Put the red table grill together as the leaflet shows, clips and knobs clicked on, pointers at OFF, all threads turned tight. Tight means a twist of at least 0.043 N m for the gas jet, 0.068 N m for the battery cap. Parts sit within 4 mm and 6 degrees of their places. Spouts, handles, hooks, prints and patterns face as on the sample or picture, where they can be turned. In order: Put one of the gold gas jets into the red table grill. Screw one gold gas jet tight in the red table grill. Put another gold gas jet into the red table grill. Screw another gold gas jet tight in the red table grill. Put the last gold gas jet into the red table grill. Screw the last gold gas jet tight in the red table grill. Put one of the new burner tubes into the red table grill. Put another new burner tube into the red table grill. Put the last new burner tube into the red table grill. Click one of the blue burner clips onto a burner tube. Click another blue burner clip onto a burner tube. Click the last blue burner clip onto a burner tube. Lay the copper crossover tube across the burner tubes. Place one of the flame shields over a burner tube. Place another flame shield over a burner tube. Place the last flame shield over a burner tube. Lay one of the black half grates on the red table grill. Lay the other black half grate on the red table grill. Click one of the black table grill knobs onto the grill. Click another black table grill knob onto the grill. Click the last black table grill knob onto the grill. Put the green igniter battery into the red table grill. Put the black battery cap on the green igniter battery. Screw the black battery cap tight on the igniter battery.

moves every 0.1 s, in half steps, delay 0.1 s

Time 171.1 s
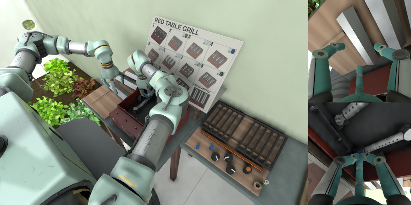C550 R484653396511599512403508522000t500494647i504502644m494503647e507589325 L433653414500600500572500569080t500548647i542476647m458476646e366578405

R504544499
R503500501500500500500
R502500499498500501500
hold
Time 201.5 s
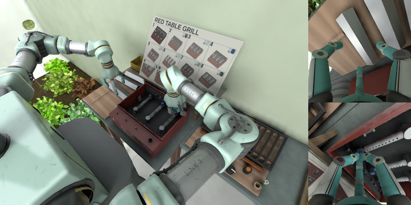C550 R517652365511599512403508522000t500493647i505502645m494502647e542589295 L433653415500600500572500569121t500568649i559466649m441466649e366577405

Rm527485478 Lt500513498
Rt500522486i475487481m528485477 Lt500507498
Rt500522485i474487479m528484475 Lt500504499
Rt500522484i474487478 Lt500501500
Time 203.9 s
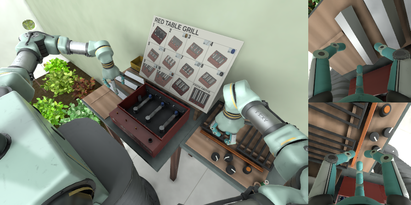C550 R567647320510599495426504433026t500479647i518511647m482510647e559573255 L434653414500600500572500569080t500548647i541476647m459476647e366578405

R540518461494476500500
R518510479
R508506491
R501500497500498500500
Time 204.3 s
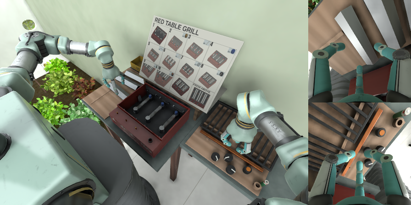C550 R571649316511599494432503427026t500479647i518511647m482510647e559574251 L434653414500600500572500569080t500548647i542476647m458476646e366578405

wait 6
R497498499
hold
hold
hold
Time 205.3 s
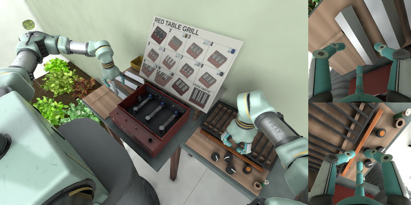C550 R571649317510599494432503427026t500479647i518511647m482510647e559574251 L434653414500600500572500569080t500548647i542476647m458476646e366578405

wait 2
R499502498503500503500
R499508498504500507500
R499518496506500511500
R501526496506500511500
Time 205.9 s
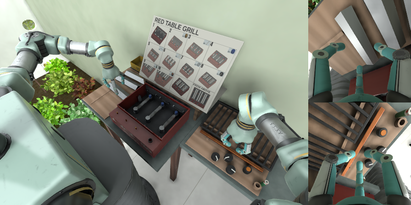C550 R571651317507600496432502427026t500479647i518511647m482510647e560575251 L434653414500600500572500569080t500548647i542476647m458476646e366578405

R501538496506500513500
R501546496506500511500
R499546496504500507500
R499538498
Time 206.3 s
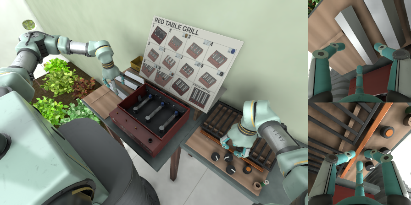C550 R571659316500600499432500427026t500479647i518511647m482510647e560581250 L434653414500600500572500569080t500548647i542476647m458476646e366578405

R497528499
R498520501
R497512499
R499508498
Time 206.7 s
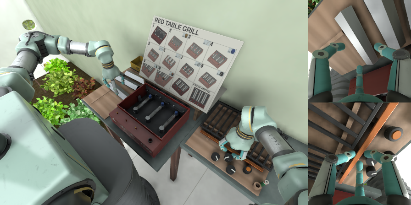C550 R571663317500600500432500427026t500479647i518511647m482510647e559583250 L434653414500600500572500569080t500548647i542476647m458476646e366578405

hold
hold
hold
Rt500505500i496497500m504498500
hold
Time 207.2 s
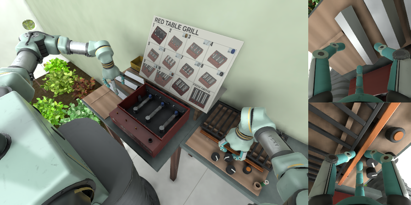C550 R571664317500600500432500427024t500480647i518510647m482510647e559584250 L434653414500600500572500569080t500548647i542476647m458476646e366578405

Rt500505500i496497500m505498500
Rt500502499i498499499m502499499
Rt500505498i494497497m505496497
Rt500507496i491495495m508494495
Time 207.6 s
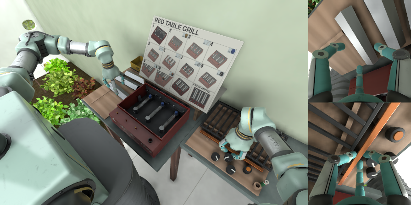C550 R571664317500600500432500427018t500483647i514509646m486509646e559584250 L434653414500600500572500569080t500548647i542476647m458476646e366578405

Ri493495496m507495496
Rt500508497i495495497m506495497
Rt500507497i494495497m506495497
hold
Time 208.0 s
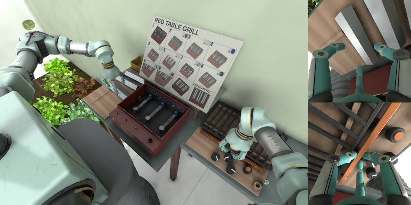C550 R571664317500600500432500427015t500483647i512509645m487508645e559584250 L434653414500600500572500569080t500548647i542476647m458476646e366578405

hold
R499494498
R499490498
R497484499
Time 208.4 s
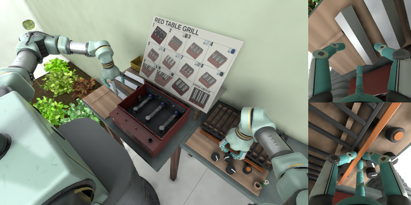C550 R571663317500600500432500427014t500483647i512508645m488508645e559584250 L434653414500600500572500569080t500548647i542476647m458476646e366578405

R497478499
R497462499
R497444499i496495498
R494426500
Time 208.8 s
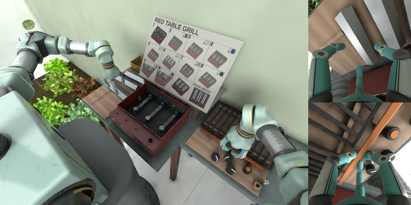C550 R571657317500600500432500427015t500483647i512509645m488508645e560581249 L434653414500600500572500569080t500548647i542476647m458476646e366578405

R486414507
R465408520
R445408538
R418416556
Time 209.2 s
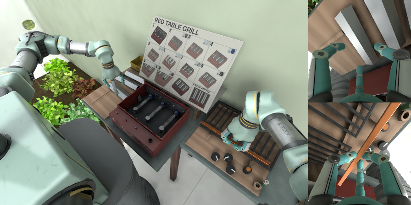C550 R566643320500600500432500427015t500483647i512508646m488508645e560572250 L434653414500600500572500569080t500548647i542476647m458476646e366578405

R401428568
R389442576i496494497m504494498
R385456577
R383468578
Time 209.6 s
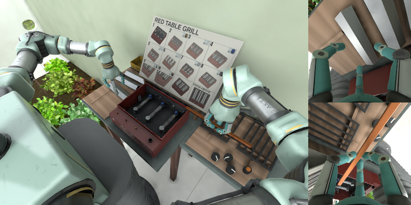C550 R548632333501600500432500427015t500483647i512508645m488508646e557567263 L434653414500600500572500569080t500548647i542476647m458476646e366578405

R383478578i495496497m506496497
R383488578
R385496577500498500500
R385504577
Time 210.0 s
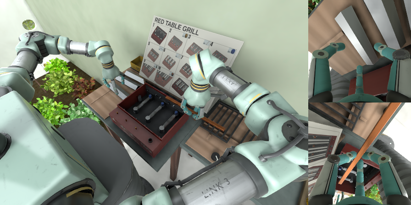C550 R527630348501600499432500427014t500483647i511508645m489508646e551566282 L434654414500600500572500569080t500548647i542476647m458476646e366578405

R384508575
R384514575
R387518572500500500500
R401522563
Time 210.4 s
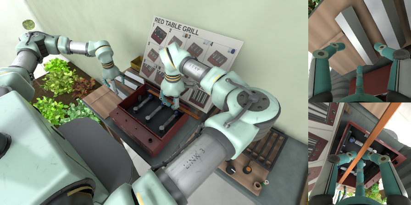C550 R506632362501600499433500426014t500483647i511508645m489508646e539568300 L434654414500600500572500569080t500548647i542476647m458476646e366578405

R421524552
R448528533
R470532519
R487534506
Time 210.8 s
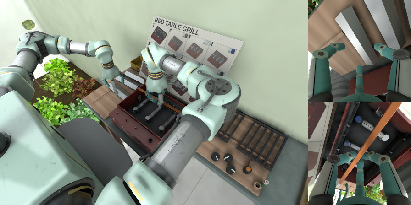C550 R495638369501600498432500426014t500483647i511508645m489508646e531572310 L434654414500600500572500569080t500548647i542476647m458476646e366578405

R496536499
R499534496
R501534496
R499532498
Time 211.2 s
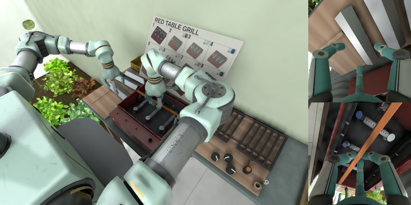C550 R494645370501600499433500426014t500483647i511508645m489508646e530576311 L434653414500600500572500569080t500548647i542476647m458476646e366578405

R501528497
R501522496
R501516496
R501508496
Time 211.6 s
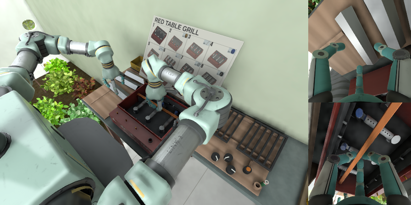C550 R494650370501600499433500426014t500483647i511508645m489508646e530579311 L434654414500600500572500569080t500548647i542476647m458476646e366578405

hold
hold
R499498498
hold
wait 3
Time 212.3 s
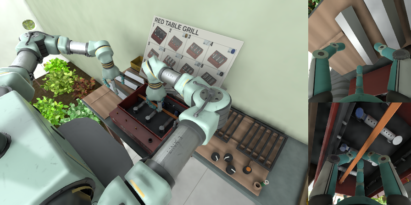C550 R494650370501600499433500426014t500483647i511508645m489508646e530580311 L434654414500600500572500569080t500548647i542476647m458476646e366578405

R501496496
R500496494
hold
R501496496
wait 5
R501500496504500499500
